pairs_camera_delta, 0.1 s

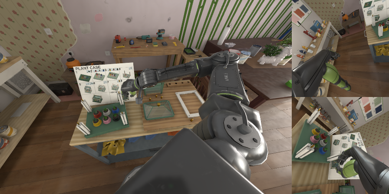R -101 -11 596, -6 41 91, -97 -24 5, 10, tips 15 35 123, 23 60 125, 6 59 125, -10 40 66, -21 39 59. L -493 295 111, 0 67 74, 63 58 -53, 96, tips 15 12 123, 21 -106 124, 4 -106 125, -13 -107 122, -28 -104 102. Base. Head -39 48. Camera 625, 0 -67 -74

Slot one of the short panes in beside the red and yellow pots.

R: position x=+17 y=-19 z=+22 rotation rx=-1.0 ry=+4.7 rz=+7.9 grip=-1 thumb thumb_x=+0 thumb_y=+1 thumb_z=+0 index index_x=+0 index_y=-1 index_z=+0 middle middle_x=+0 middle_y=-1 middle_z=+0 ring ring_x=+0 ring_y=-1 ring_z=+0 little little_x=+0 little_y=-1 little_z=+0 | L: position x=+0 y=+0 z=+0
